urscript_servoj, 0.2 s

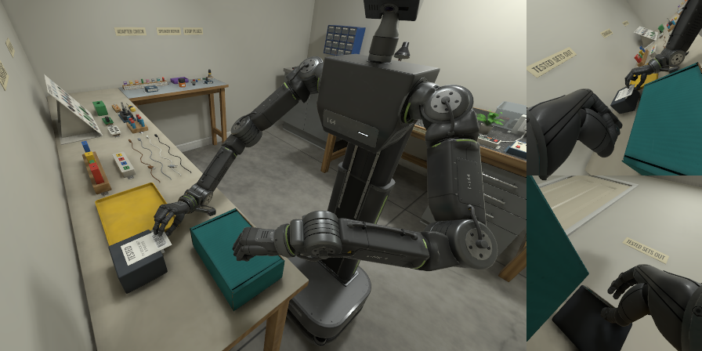R joints 43 26 -72 42 49 45 13, 683 -175 80, 79 41 -45, 40 21 89, 23, tips 13 22 105, 20 57 105, 5 57 106, -8 33 55, -18 33 50. L joints 37 36 -44 97 66 -44 -18, 569 75 159, 23 -29 -93, -56 74 -37, 0, tips 18 -37 68, 14 -41 105, 6 -37 62, -9 -34 56, -19 -33 50. Torso joints 788. Base. Camera 776 367 627, -54 -62 -57, -78 63 4
servoj([0.7589, 0.4601, -1.2604, 0.7318, 0.8551, 0.7819, 0.2237]) # right
rq_move(181) # right
set_thumb([0.013, 0.022, 0.105]) # right
set_index([0.020, 0.057, 0.105]) # right
set_middle([0.005, 0.057, 0.106]) # right
set_ring([-0.008, 0.033, 0.055]) # right
set_little([-0.018, 0.033, 0.050]) # right
servoj([0.6477, 0.6243, -0.7677, 1.6904, 1.1459, -0.7596, -0.3186]) # left
rq_move(255) # left
set_thumb([0.018, -0.037, 0.068]) # left
set_index([0.014, -0.041, 0.105]) # left
set_middle([0.006, -0.037, 0.062]) # left
set_ring([-0.009, -0.034, 0.056]) # left
set_little([-0.019, -0.033, 0.050]) # left
set_torso([0.788])
set_base([0.000, 0.000, 0.0000])

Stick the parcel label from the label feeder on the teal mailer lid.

servoj([0.7617, 0.4497, -1.2597, 0.7184, 0.8549, 0.7789, 0.2228]) # right
set_thumb([0.013, 0.021, 0.105]) # right
set_little([-0.018, 0.033, 0.051]) # right
servoj([0.6472, 0.6244, -0.7675, 1.6905, 1.1471, -0.7589, -0.3196]) # left
set_thumb([0.017, -0.038, 0.068]) # left
set_base([0.000, 0.000, 0.0001])
